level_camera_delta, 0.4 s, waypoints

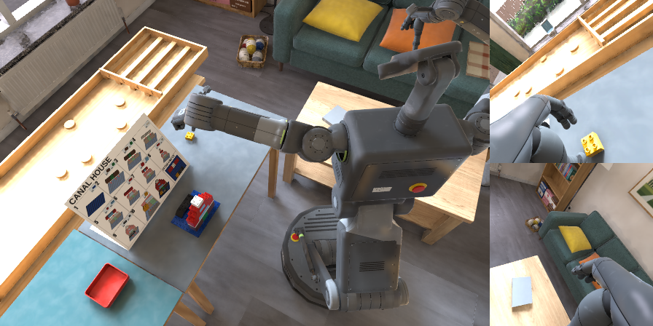R 547 786 993, 0 100 0, -5 0 100, 96, tips 15 -12 123, 21 106 124, 4 106 125, -13 107 122, -28 104 102. L -296 1130 890, 0 100 -1, 95 -1 -32, 43, tips 14 -18 124, 23 -76 125, 7 -76 125, -10 -40 66, -22 -39 59. Base. Camera 1207, -3 85 53, 100 4 0

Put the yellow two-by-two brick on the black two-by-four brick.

R499501500500500500500 L501543499501501500499t500501500i500500500m500500500r500500499l500500500 B500500500
